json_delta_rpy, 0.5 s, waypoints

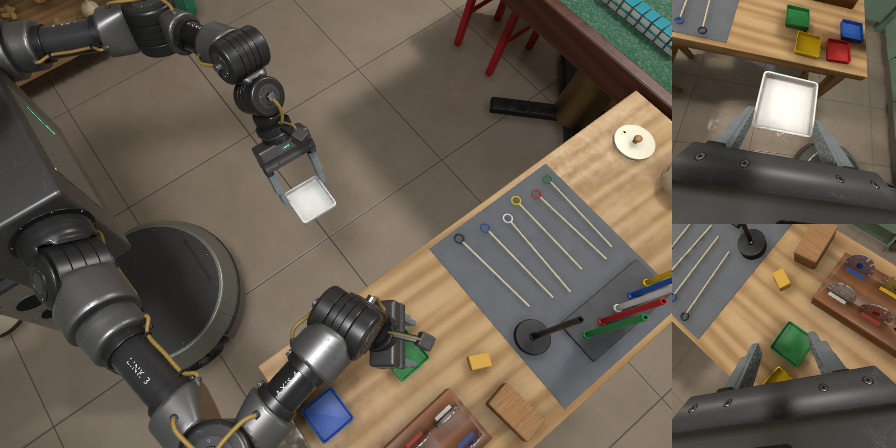R 467 -654 132, 38 -33 -86, -63 -78 1, 65. L 483 -281 163, -3 -62 -79, -100 5 0, 79. Camera 291 -668 1045, 21 30 -93, 81 -59 -1

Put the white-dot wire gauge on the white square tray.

{"right": {"position": {"x": -10.0, "y": -90.1, "z": -20.5}, "rotation": {"roll": -0.3, "pitch": -0.9, "yaw": -35.0}}, "left": {"position": {"x": -0.1, "y": 0.0, "z": 0.1}, "rotation": {"roll": -0.1, "pitch": 0.0, "yaw": 0.1}, "grip": 0.63}}
